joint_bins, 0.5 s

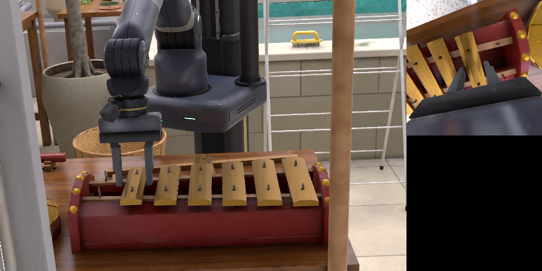R joints -21 60 52 1 59 -7, 654 235 104, 15 8 -99, 46 -89 0, 45. Torso joints 472. Base. Camera 1581 895 585, -83 -45 -34, -47 88 -5

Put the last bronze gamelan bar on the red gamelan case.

119 86 189 127 108 131 104 128 128 128 128
